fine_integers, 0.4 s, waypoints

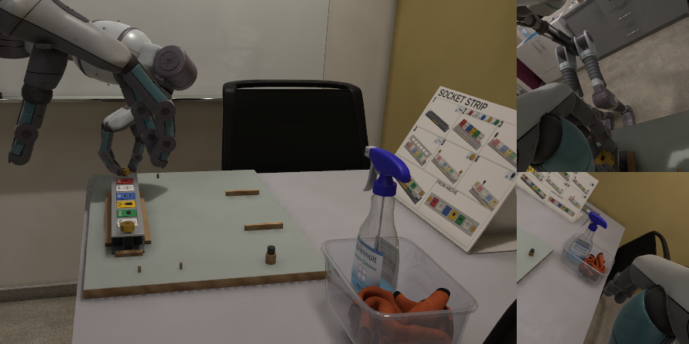R 613 -323 312, 0 0 -100, 100 0 0, 119, tips 21 -14 152, 30 130 154, 6 130 155. L 659 345 82, -1 -1 -100, 94 34 -1, 14, tips 20 -41 152, 35 -73 154, 9 -76 154. Base. Camera 638 -946 487, 24 92 -31, 97 -24 5
61267,-32341,31232,-22215,-22210,-2,11900,2131,-1361,15190,2993,12962,15359,576,13029,15450,65905,34520,8207,-18092,-25661,264,1356,2012,-4082,15235,3488,-7350,15437,932,-7606,15437,0,0,0

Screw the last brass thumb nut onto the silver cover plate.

61336,-32306,31231,-22212,-22209,6,11900,2125,-1353,15192,2996,12955,15362,572,13023,15453,66070,34656,8517,-18086,-25667,207,41,2015,-3981,15236,3570,-7363,15440,1020,-7610,15435,8,-1,0
